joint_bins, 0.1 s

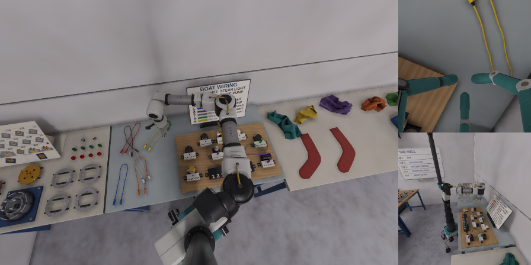R joints 89 39 -96 86 -97 82 -103, 588 -162 135, 9 -5 -99, 87 -48 11, 25, tips 0 -18 199, 16 9 199, -16 10 200. Torso joints 450. Base. Camera 35 -50 1104, 38 -27 -89, -58 -81 0

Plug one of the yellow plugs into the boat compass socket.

128 128 128 128 128 128 128 36 128 128 128 128 128 128 128 128 128 128 134 125 133
